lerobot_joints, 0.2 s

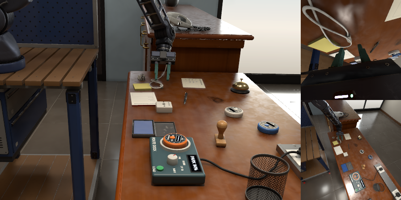R joints -97 49 11 100 -50 59 -31, 76 611 790, 58 -6 -81, 10 99 0, 42. Camera 1463 494 1209, -93 4 -36, 4 100 3
{"j1.pos": -97.4, "j2.pos": 48.9, "j3.pos": 10.7, "j4.pos": 100.5, "j5.pos": -49.7, "j6.pos": 58.6, "j7.pos": -31.4, "grip.pos": 38}

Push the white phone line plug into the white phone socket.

{"j1.pos": -97.8, "j2.pos": 49.7, "j3.pos": 10.7, "j4.pos": 100.1, "j5.pos": -49.9, "j6.pos": 58.3, "j7.pos": -30.6, "grip.pos": 38}
